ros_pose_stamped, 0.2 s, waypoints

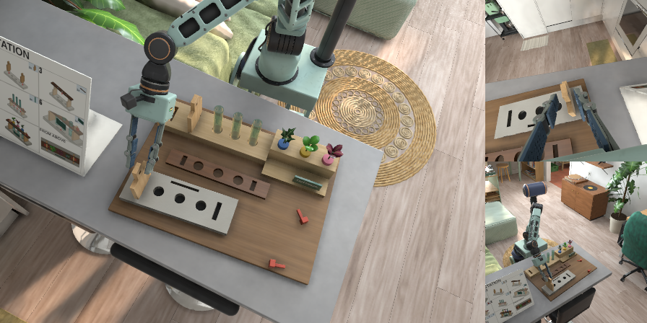R 577 -211 143, 66 3 -75, 4 -100 -1, 36. Base. Camera 893 77 974, -45 -6 -89, -34 94 10
pose: {position: {x: 0.5766, y: -0.2106, z: 0.1427}, orientation: {x: -0.936, y: -0.017, z: -0.351, w: 0.012}}
gripper: {position: 0.0363}
base: {forward: 0.0000, left: 0.0000, turn_left: 0.000}

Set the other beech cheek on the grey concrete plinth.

pose: {position: {x: 0.5230, y: -0.2042, z: 0.1940}, orientation: {x: -0.936, y: -0.017, z: -0.351, w: 0.012}}
base: {forward: -0.0001, left: 0.0003, turn_left: 0.000}
